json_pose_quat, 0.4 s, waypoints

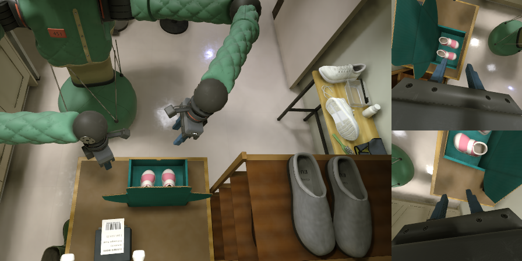R 770 83 248, 11 1 -99, 94 31 11, 44. L 774 320 364, 4 -36 -93, -98 17 -11, 45. Base. Camera 1095 181 1133, -38 23 -90, 25 96 14
{"right": {"position": [0.770, 0.083, 0.248], "rotation": [0.044, 0.584, 0.809, 0.036], "gripper": 0.044}, "left": {"position": [0.774, 0.320, 0.364], "rotation": [0.100, 0.625, -0.758, 0.155], "gripper": 0.045}, "base": [0.000, 0.000, 0.000]}

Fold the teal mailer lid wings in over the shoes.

{"right": {"position": [0.839, 0.065, 0.288], "rotation": [-0.027, 0.759, 0.649, 0.046]}, "left": {"position": [0.884, 0.364, 0.320], "rotation": [0.049, 0.679, -0.730, 0.055]}}
